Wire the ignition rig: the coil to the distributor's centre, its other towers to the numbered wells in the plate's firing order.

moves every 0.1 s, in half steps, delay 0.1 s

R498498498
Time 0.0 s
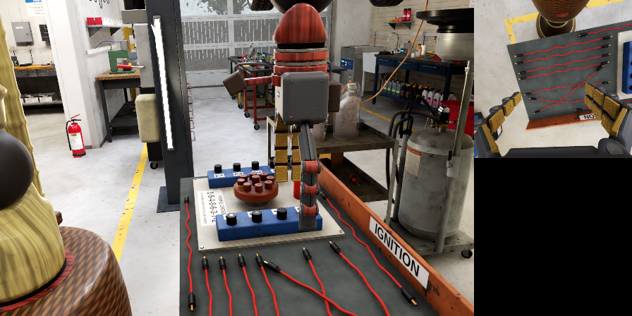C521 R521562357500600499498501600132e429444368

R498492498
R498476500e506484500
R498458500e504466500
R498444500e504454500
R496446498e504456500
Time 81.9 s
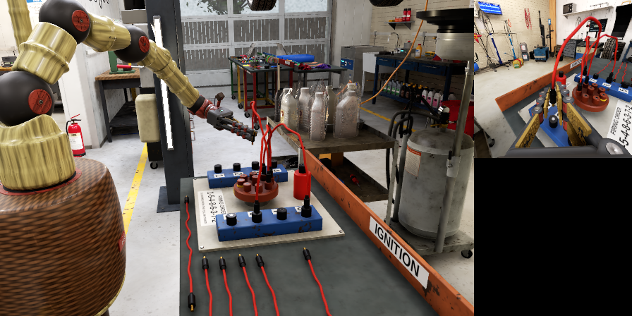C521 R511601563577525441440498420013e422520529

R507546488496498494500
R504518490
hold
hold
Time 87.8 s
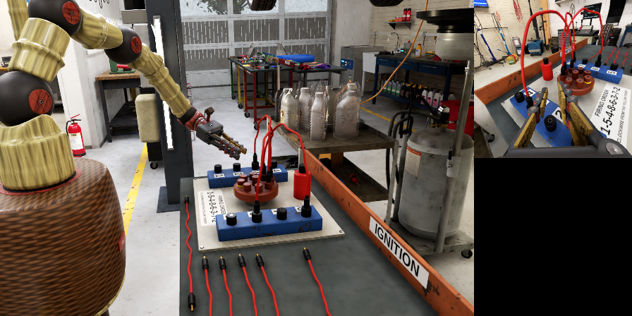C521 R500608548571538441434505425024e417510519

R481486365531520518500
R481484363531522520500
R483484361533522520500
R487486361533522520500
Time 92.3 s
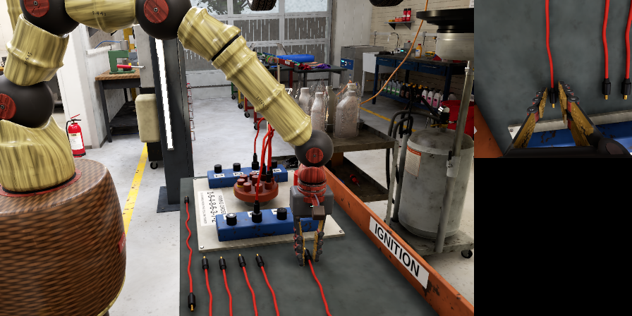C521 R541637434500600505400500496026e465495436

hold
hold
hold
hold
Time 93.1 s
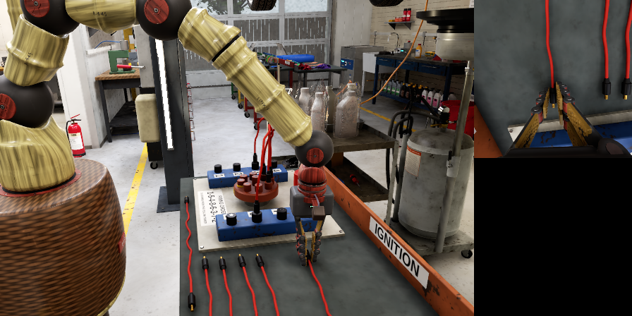C521 R541637434499600505400500496014e465495436

hold
hold
hold
hold
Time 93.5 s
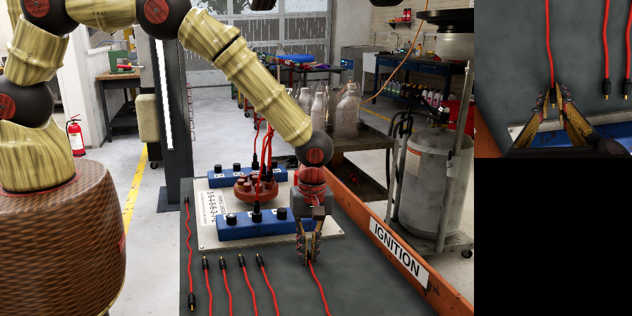C521 R541637434500600505400500496014e465495436

R498482498
R496462498498498498500
R488432499492494494500
R468416504486490491500
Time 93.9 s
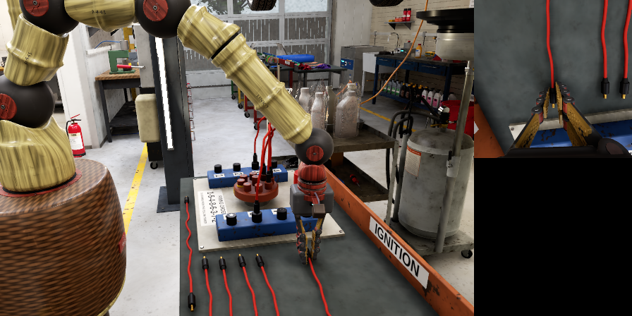C521 R542633433501600504400501495014e462489437

R437418511475480487500
R411432518463472482500
R403448523459468480500
R412456530461468482500
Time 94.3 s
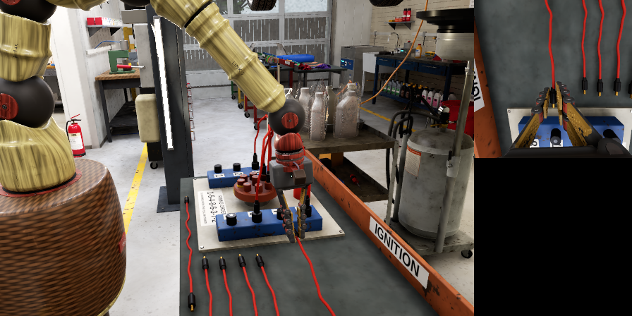C521 R531620435510599490402508482014e449476443

R422464534463470482500
R432468541463470480500
R436470549463468478500
R439470557461464474500
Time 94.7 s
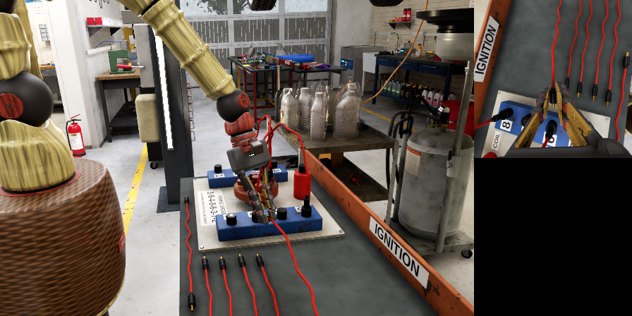C521 R515612442528591469410514458014e427469452

R443470565461462472500
R448474572463460470500
R452476576466460468500
R456480578468460468500
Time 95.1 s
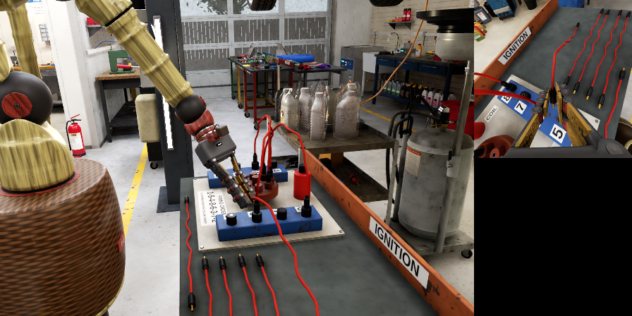C521 R502606457557570458430515430014e404476457

R462480580468460468500
R468480581470460468500
R474482583472458467500
R486484583476458465500
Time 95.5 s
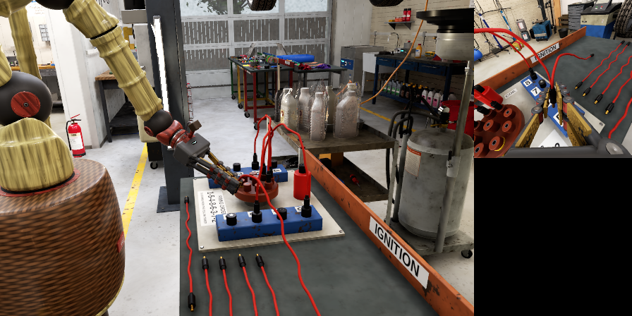C521 R495602474581546464455511411013e403479466

R500486586478458465500
R528492587482460465500
R552498583484462465500
R571512566487468469500
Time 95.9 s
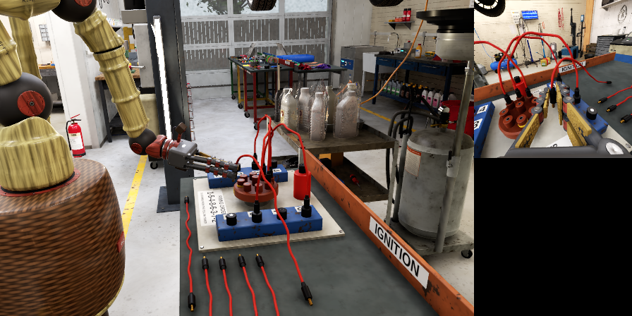C521 R497600492597521485484505401013e410489478

R574522544489474475500
R561524519493484486500
R540520500494492494500
R518508493
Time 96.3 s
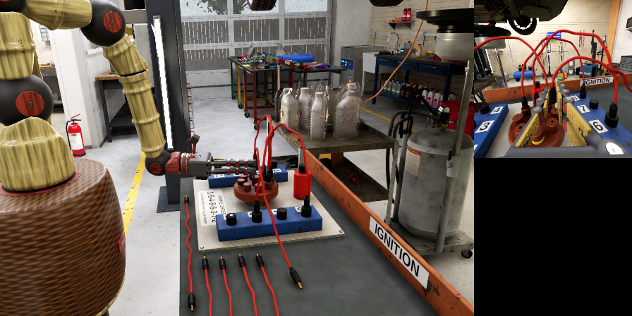C521 R509604501600506499499500400013e420499482

Re563494553
Re559488553
Re554492549
Re546496540
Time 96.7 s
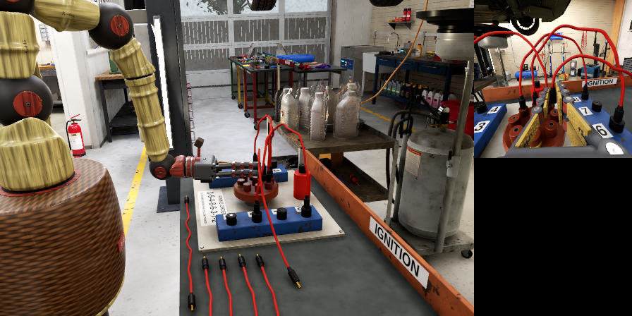C521 R512605501600506500500499400013e424500483

Re544494540
Re544494540
R498498494
hold
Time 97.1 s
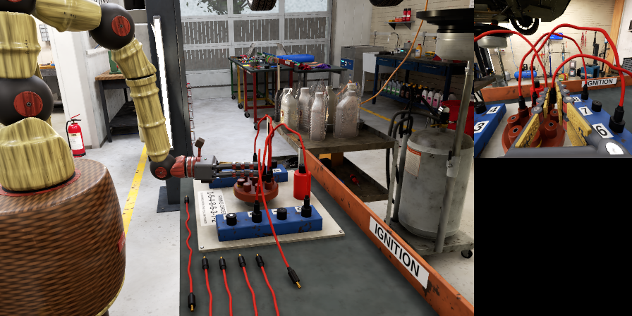C521 R512606500600506500500499400013e424500483

hold
hold
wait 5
R498502496498500498500
R496510496496500496500e515518515
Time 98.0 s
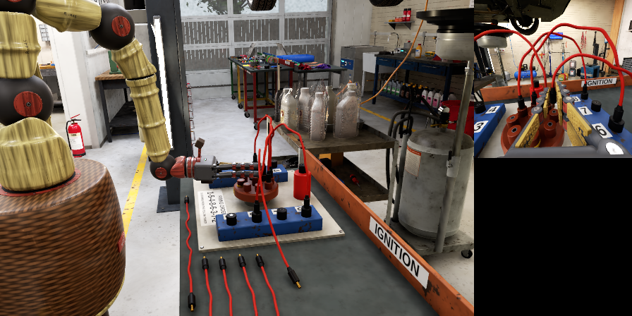C521 R512606500600506500500499400013e424501483

R496514496e519520519
R498510500e519514517
R498510498
R498508498
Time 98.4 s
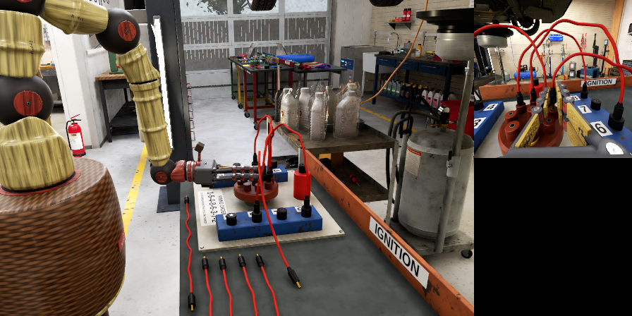C521 R512609500600504500500497400013e427504486

R498506496
Re513502515
hold
R500504498
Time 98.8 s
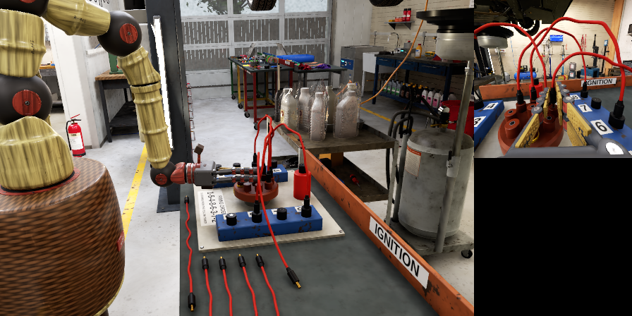C521 R512610500600503500500498400013e428505486

hold
hold
R498506496500500504500
R496512494500500506500
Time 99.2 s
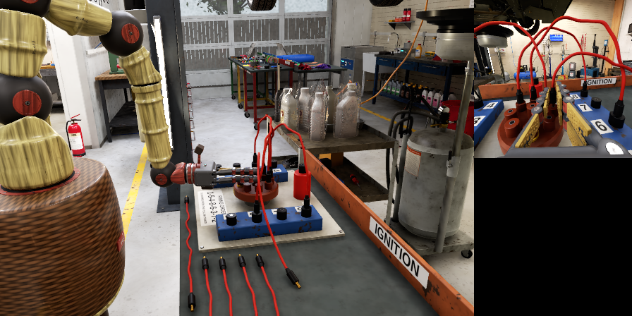C521 R512610500600504500500497400013e428505487

R494520492498500508500
R492528490498500508500
R492530490498500508500
R491534488498500510500
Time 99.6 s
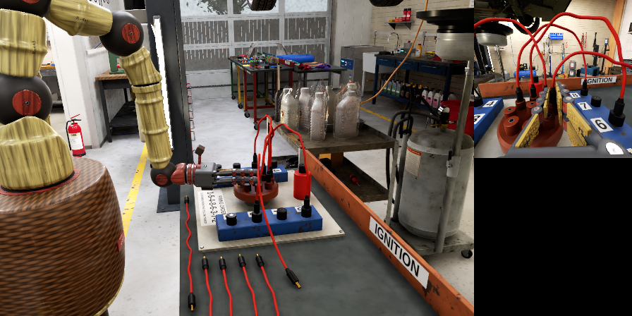C521 R512611500600505500500497400013e429506487

R491538488
R491540488
R491540488497502514500
R493532488
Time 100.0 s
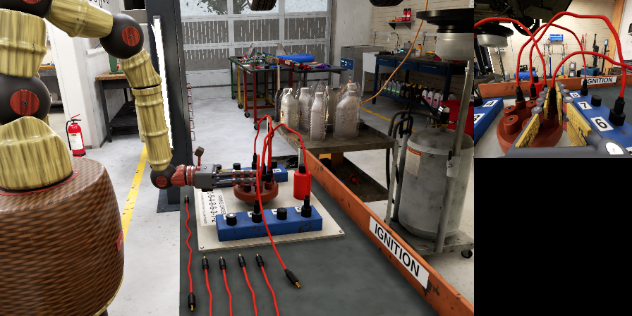C521 R512613500600504500500497400013e429507488

R494516492498500508500
R496504496500500502500
R498496498500500500500
R500490498500500498500
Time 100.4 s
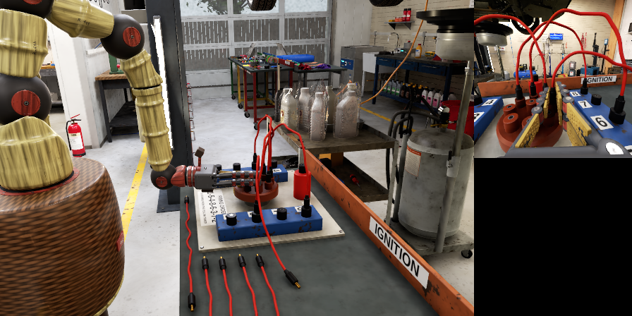C521 R512613500600505499500497400013e429507488

hold
hold
R500492498502500498510
R500494498
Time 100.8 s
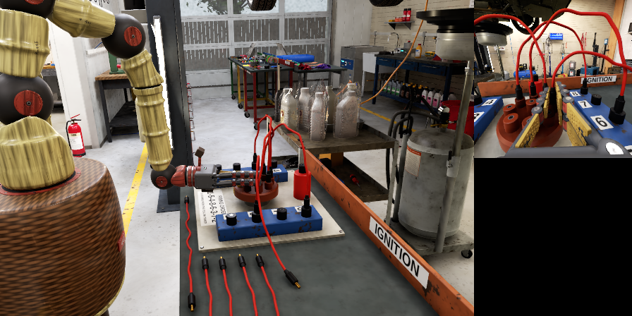C521 R512613500600505499500497400013e429506487

hold
R496496498500500500500
R484492497
R468482496
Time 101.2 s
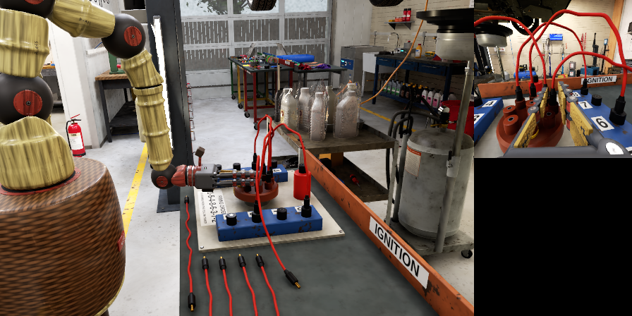C521 R512612500600505499499498400023e428506487

R444470489504504502500
R429462480510510506500
R431468469521526511500
R446476459531540514503
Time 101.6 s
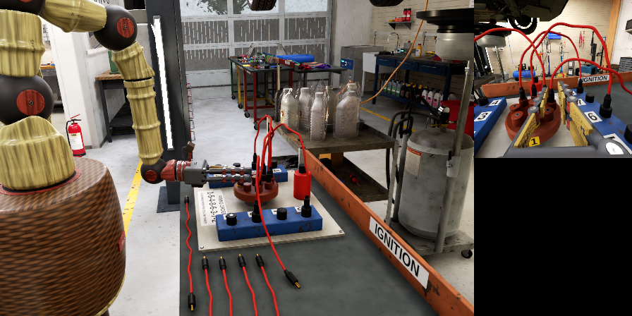C521 R502608498600507497497500400023e422499488

R464484452538550510500
R477488445540554506500
R483492441540556504500
R485490441540556502500
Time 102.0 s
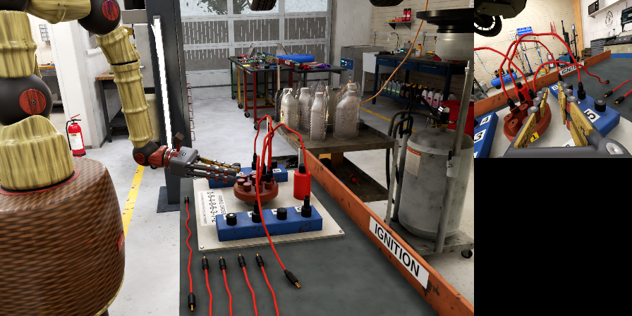C521 R494604489594518470467522408025e415490489

R487490441540556500500
R489490443540558496500
R491492445540558496500
R493492448540558496500
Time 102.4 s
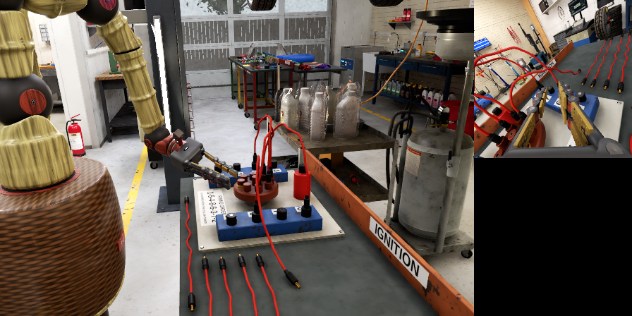C521 R492603478577530444437543436026e415485487

R494492450540558494500
R494494452540560492500
R494494452538560492500
R496494452538560492500
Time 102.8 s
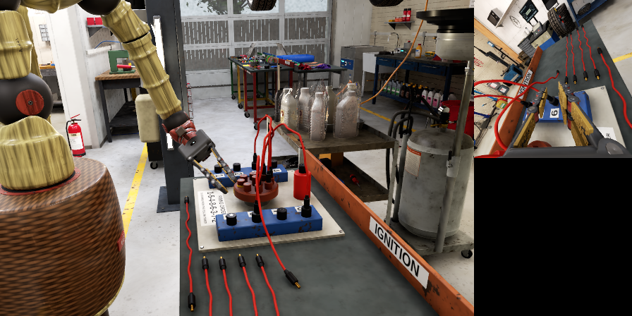C521 R491602468553545428422558479026e418479482

R498496452537560490500
R502496452537560488500
R502498452535562488500
R506498454535562488500
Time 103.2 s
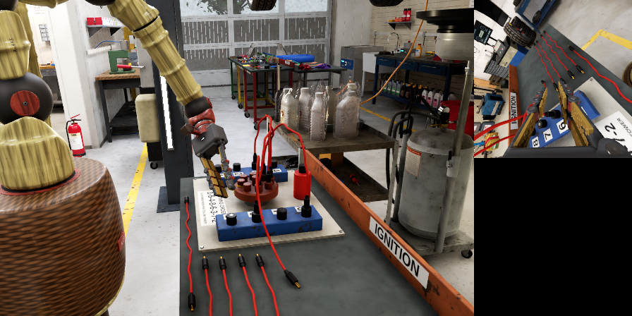C521 R491602459525562426427563527026e423475474

R508500452533564486500
R512502451533564486500
R518504451531566483500
R523506449531566483500
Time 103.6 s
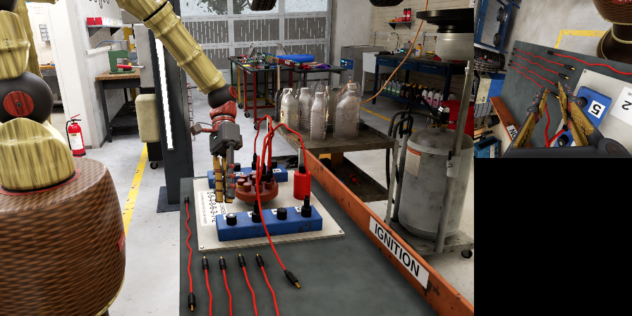C521 R493602450501577436455557568026e428471465

R531506445529566481500
R537510442529568481500
R547514440529568481500
R557518437529570479500
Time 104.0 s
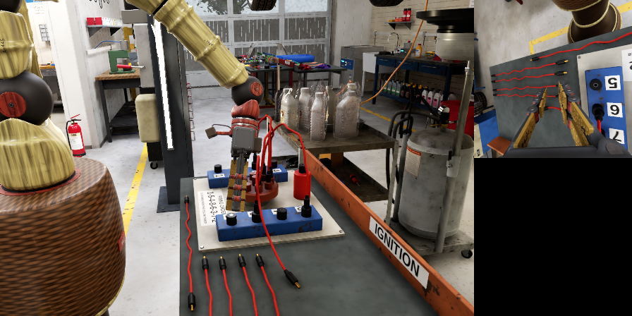C521 R501605438484591461505541591026e436472451

R567522435527570479500
R571526433527570477500
R571526439527570477500
R567524443527568479500
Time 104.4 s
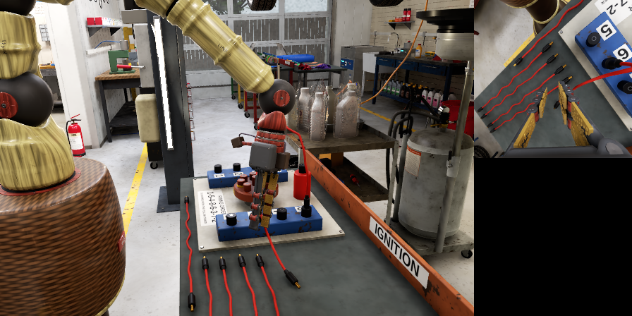C521 R513609427483597484548522585026e442475441

R563530447523560483500
R556538451519546487500
R536542470510528493500
R515536489504512496500
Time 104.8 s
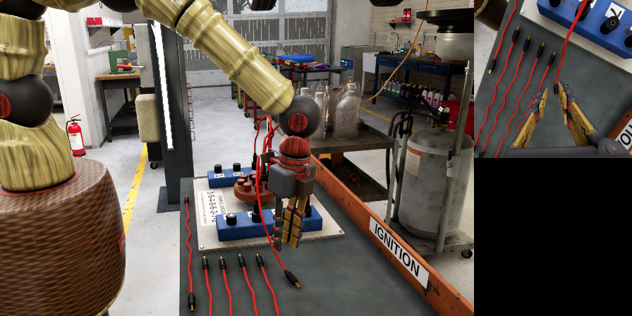C521 R526616416492600506581503559026e450483429

R500520504
hold
R496496504
hold
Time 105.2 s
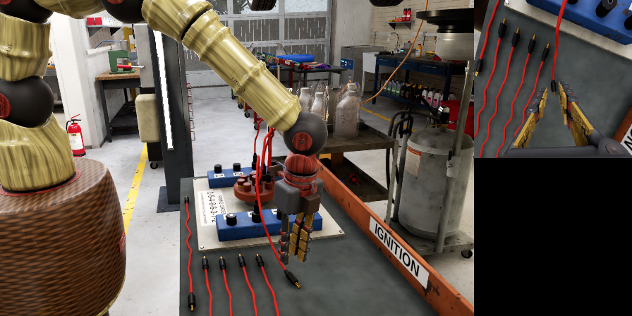C521 R528621414494599508584500555026e452486427

hold
hold
R498498502
R498496506
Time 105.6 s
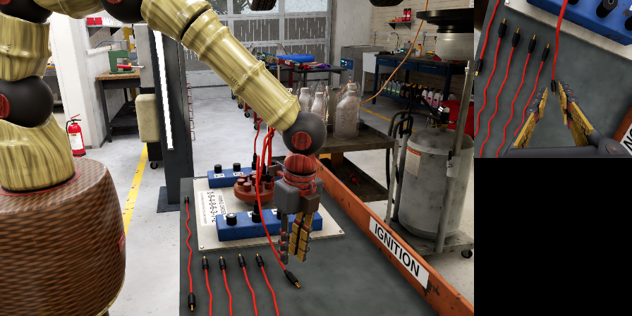C521 R528622414494599508584500555026e452486427

Re516490501
R498496504
Re514494499
hold
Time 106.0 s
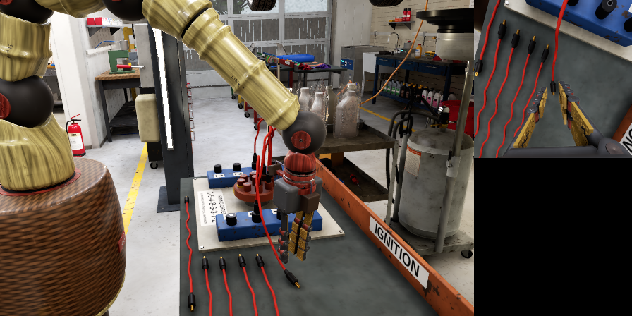C521 R528621415494599508584500555026e453485427

hold
R494522504502500500500
R492544506504498502500
R492556506
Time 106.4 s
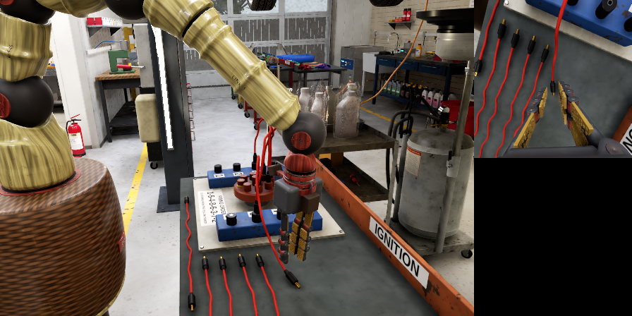C521 R528624415494599509584500555026e455488426

R498546504
R494536504
R494526504
R496512502
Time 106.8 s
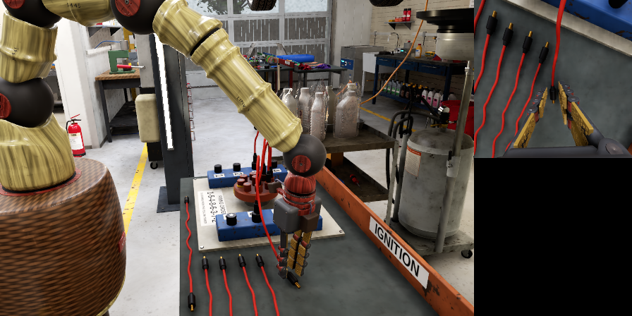C521 R527634416493599510583501556026e457493426

hold
hold
R498496502500500500474
hold
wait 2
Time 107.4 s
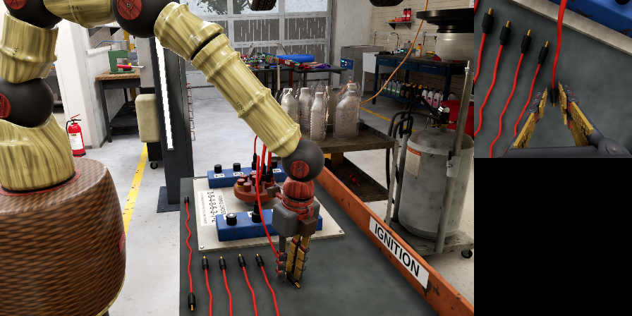C521 R527635416493599510583501556026e458493426

hold
hold
hold
hold
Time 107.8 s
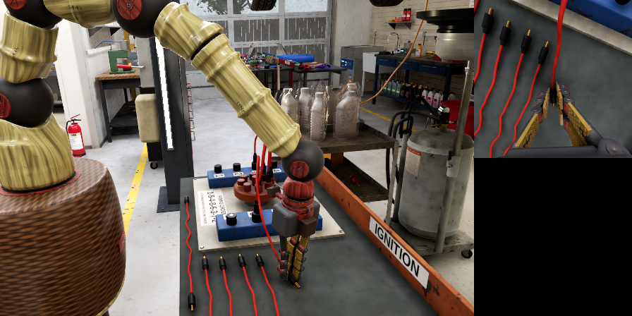C521 R527635416493599510583501556015e458493426

hold
hold
hold
hold
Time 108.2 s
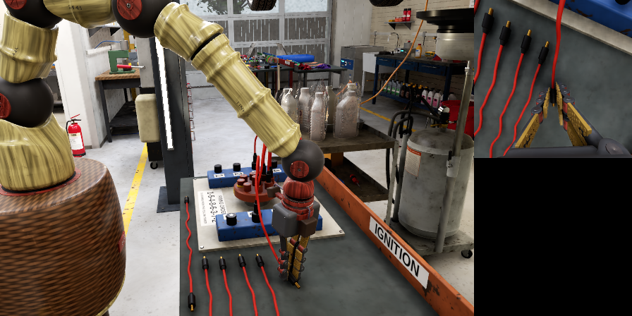C521 R527635416493599510583501556014e458493426

hold
hold
R498482500502502498500
R500466500
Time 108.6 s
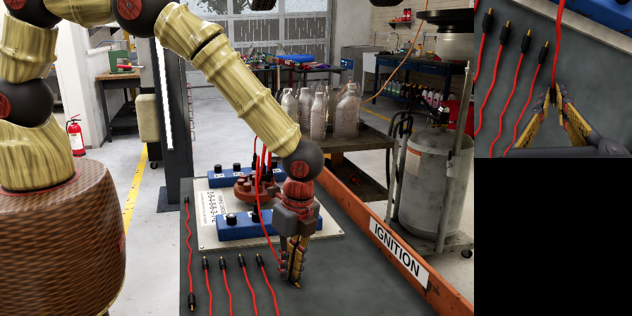C521 R527635416493599510583500555014e457493426

R500438502508506500500
R500424510516510503500
R499428524530518503500
R500446536542524504500
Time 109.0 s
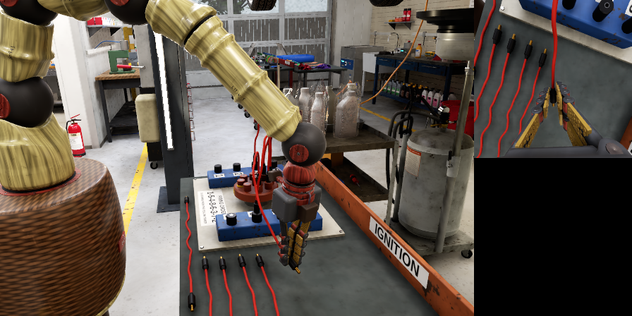C521 R527622418494598521587495549014e454486424

R498462542548528504500
R498468544548528504500
R496470548548528504500
R494470548548530504500
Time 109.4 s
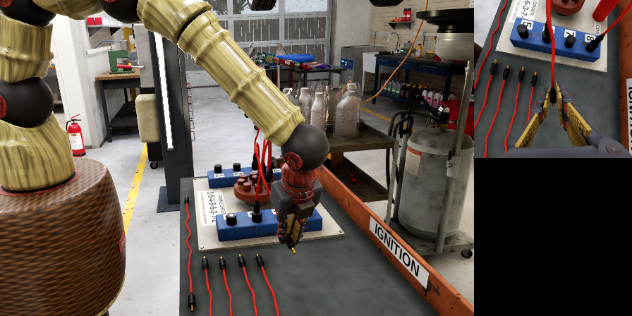C521 R527616425497588547594487531014e453486419

R494470548550530504500
R494472548550530504500
R494474548548528504500
R492474550548528504500
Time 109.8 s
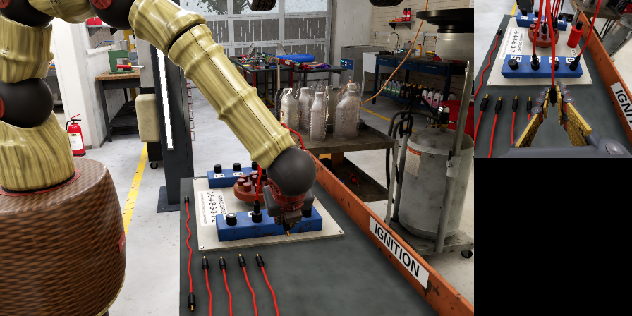C521 R527611435506569573598484507014e453489414

R493474552548530504500
R491476556548530504500
R493480564548530502500
R492484572546528502500
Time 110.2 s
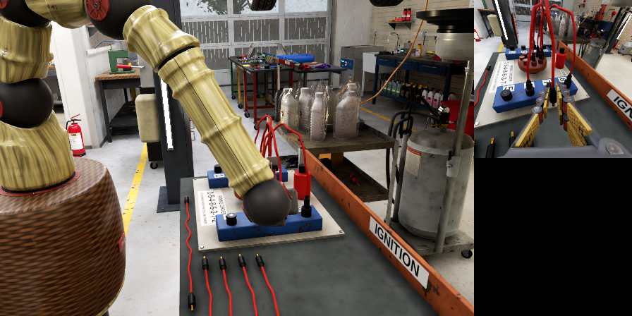C521 R525606447523540589597490480014e452495411

R500500578540524502500
R506514578532520504500
R509522563520512503500
R508518542510506500500
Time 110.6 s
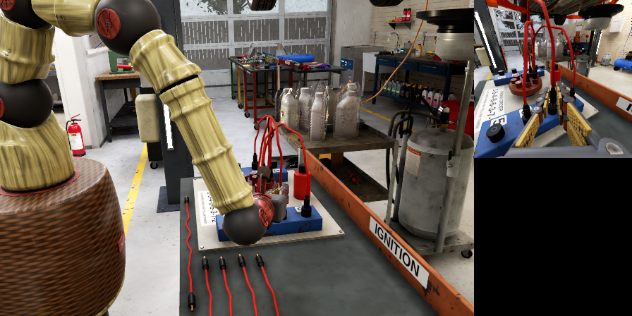C521 R526608460534521592594498466014e454500414

R505510520
R500502508502502500500
hold
hold
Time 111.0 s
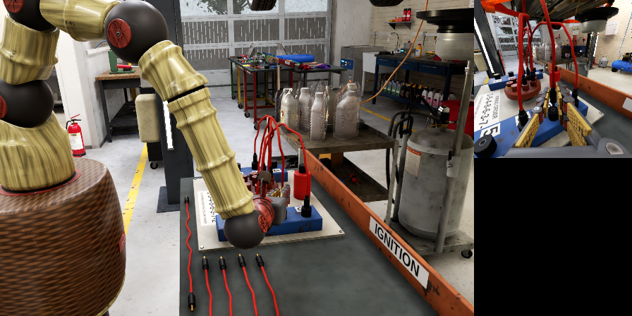C521 R528610464536519592593499464014e456504416

hold
hold
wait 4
R496504500500500498500
R496510500
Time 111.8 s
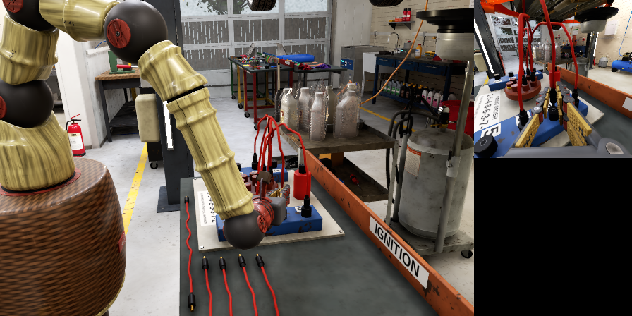C521 R527610464536519591593499464014e456504416

R496512500e504522500
R500508500
R498508500
R498508502
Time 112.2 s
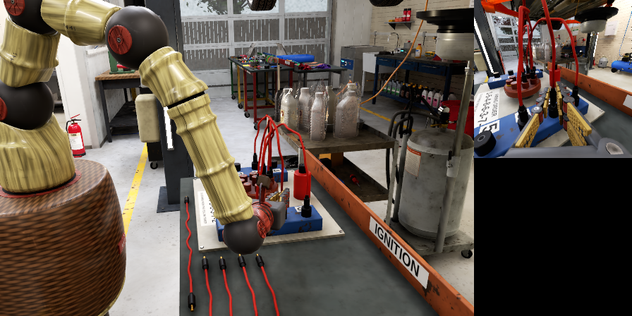C521 R527613463536518592593498464014e456507416

hold
hold
hold
R496508502496500502500
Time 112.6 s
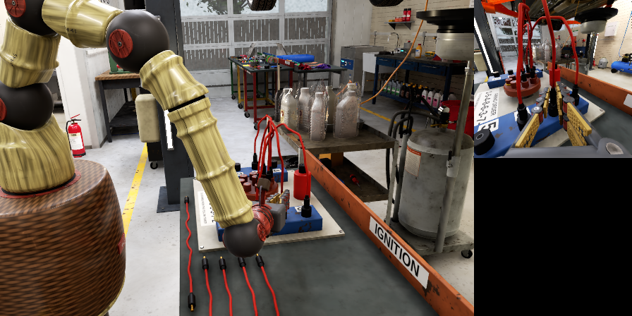C521 R527614463536518592593498464014e457508416

R494514504494500502500
R492520504
R492526506494500504500
R490526506494500504500
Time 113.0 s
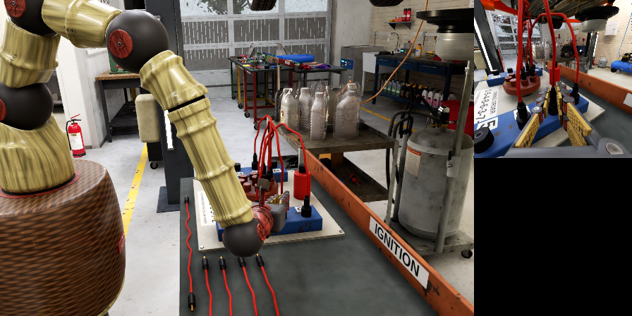C521 R527615463536519591593497464014e457509416

R490532506492500506500
R490534508
R490536508492500508500
R490536508
